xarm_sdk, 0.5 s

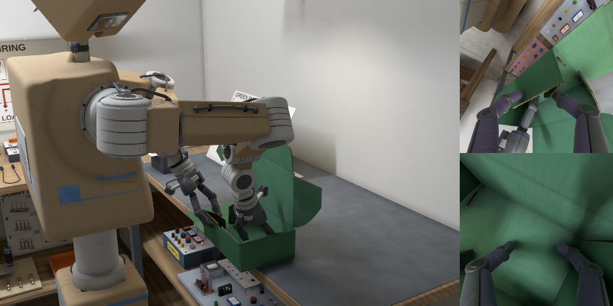R 417 -38 19, 33 15 -93, 42 -91 0, 70, tips 0 -44 147, 0 42 146. L 334 65 72, 38 -36 -85, 71 71 2, 45, tips 0 31 146, 0 -31 147. Base. Camera -185 -1086 659, 42 85 -30, 89 -45 -2
right.set_servo_cartesian([416.7, -38.3, 19.0, 179.8, -21.2, 25.0])
right.set_gripper_position(471)
right.move_thumb(0.0, -44.1, 146.6)
right.move_index(0.0, 42.4, 146.5)
left.set_servo_cartesian([333.5, 64.8, 71.8, 178.8, 31.3, 134.4])
left.set_gripper_position(302)
left.move_thumb(0.0, 30.6, 146.5)
left.move_index(0.0, -30.8, 146.9)
base.move(0.0, 0.0, 0.0)

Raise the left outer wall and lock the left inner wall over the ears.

right.set_servo_cartesian([415.7, -37.3, 12.4, 179.8, -20.8, 25.2])
right.set_gripper_position(447)
right.move_thumb(0.0, -44.1, 145.6)
right.move_index(0.0, 39.1, 147.8)
left.set_servo_cartesian([311.0, 144.6, 100.0, 173.9, 33.3, 98.1])
left.set_gripper_position(289)
left.move_thumb(0.0, 30.3, 145.8)
left.move_index(0.0, -30.1, 146.6)
base.move(0.0, -0.1, 0.0)
